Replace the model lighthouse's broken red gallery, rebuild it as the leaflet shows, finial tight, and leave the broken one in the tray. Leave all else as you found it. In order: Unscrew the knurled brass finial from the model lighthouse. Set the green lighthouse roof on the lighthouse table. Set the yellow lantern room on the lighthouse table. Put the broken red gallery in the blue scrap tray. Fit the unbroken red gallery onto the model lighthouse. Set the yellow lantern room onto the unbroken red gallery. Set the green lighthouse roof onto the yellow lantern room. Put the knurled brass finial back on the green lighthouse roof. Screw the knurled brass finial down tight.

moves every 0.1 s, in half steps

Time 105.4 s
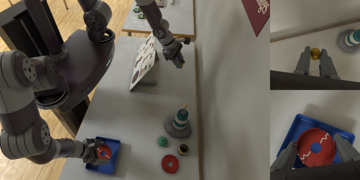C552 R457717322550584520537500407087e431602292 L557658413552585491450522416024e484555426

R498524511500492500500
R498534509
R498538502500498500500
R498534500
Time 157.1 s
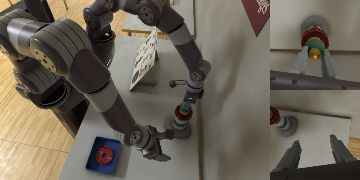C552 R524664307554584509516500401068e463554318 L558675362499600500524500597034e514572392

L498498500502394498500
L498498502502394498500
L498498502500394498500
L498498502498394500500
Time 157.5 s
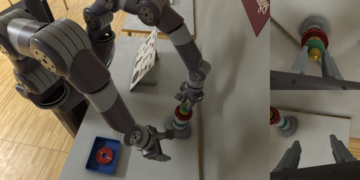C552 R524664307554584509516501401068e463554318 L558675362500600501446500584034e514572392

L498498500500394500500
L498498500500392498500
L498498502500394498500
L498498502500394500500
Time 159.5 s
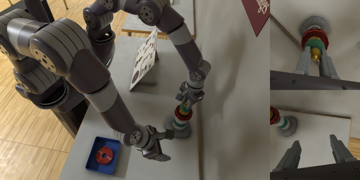C552 R524664307554584509516500401068e463554318 L558675362500600500451500587024e514572392

L498500502500608500500
Re504500499 L498500502500606502500e498510500
L498500502500606502500
L498500502500606500500
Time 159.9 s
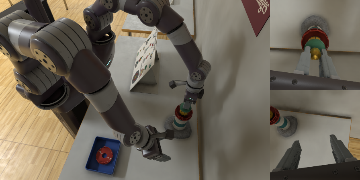C552 R524664307554584509516501401068e463554318 L558675362500600500530500595024e513573392

L498500500500606500500
L498500500500606500500
L498500500500606500500
L498500502500606502500
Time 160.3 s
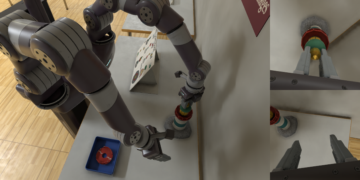C552 R524664307554584509516500401068e463553318 L558675362500600500590500544024e513572392

L498500502500606502500
L498500500500606500500
L498500500500608500500
L498500500500608500500
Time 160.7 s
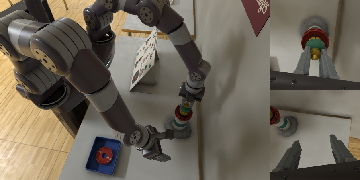C552 R524664307554584509516500401068e463553318 L558675362500600500593500464024e513572392

L498500500500606502500
L498500500500606502500
L498500500500606502500
L498500502500606500500
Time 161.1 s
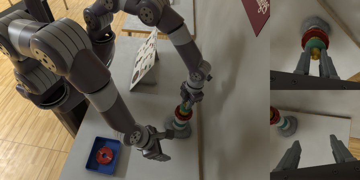C552 R524664307554584509516500401068e463553318 L558675362500600500529501404024e514573392

L498500502498606500500
L498500500498606500500
L498500500500582500500
L498500500500540500500
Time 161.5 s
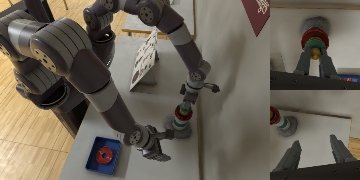C552 R524664307554584509516500401068e463553318 L558675362500600500463500407024e514572392

hold
hold
L498500502500500500510
hold
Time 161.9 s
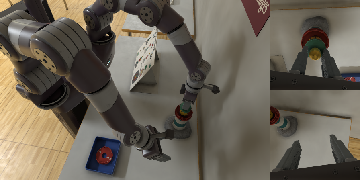C552 R524664307554584509516500401068e463553318 L558675362500600500461500408034e514572392

hold
hold
L498496500500492500500
L498496500500454500500
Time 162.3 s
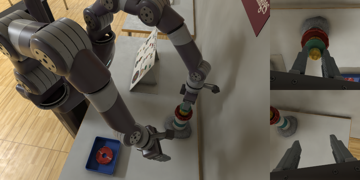C552 R524664307554584509516501401068e463553318 L558675362500600500468500405034e514572392

L498498502500414500500
L498498502500396500500
L498498502500394498500
L498498502500392498500
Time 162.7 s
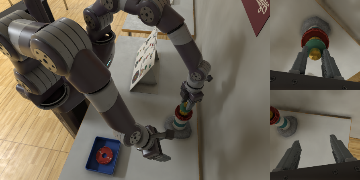C552 R524664307554584509516501401068e463553318 L558675362500600500534500406034e514572392

L498498500500392500500
L498498500500394500500
L498498502500394500500
L498498502500394500500
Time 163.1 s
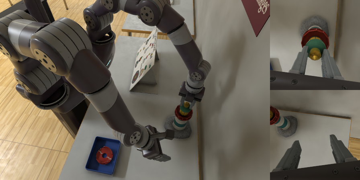C552 R524664307554584509516501401068e463553318 L558675362500600500592500461034e514572392

L498498500500394500500
L498498500502394500500
L498498502502394500500
L498498502500394498500
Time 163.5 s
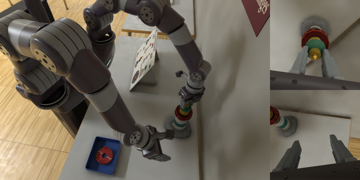C552 R524664307554584509516501401068e463553318 L558675362500600500587500549034e514572392

L498498502500392498500
L498498500500392500500
L498498500500394500500
L498498502500394498500
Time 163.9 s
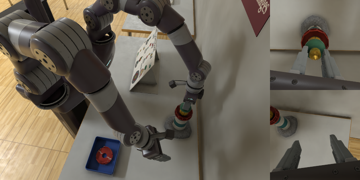C552 R524664307554584509516500401068e463553318 L558675362500600500533500594034e514572392

L498498502500394498500
L498498502500394500500
L498500500500394500500
L498500500500392498500
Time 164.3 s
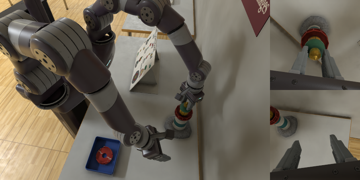C552 R524664307554584509516500401068e463553318 L558675362500600500445499584034e514572392

L498498502500394498500
L498498502500394500500
L498498502500394500500
L498498500500394498500
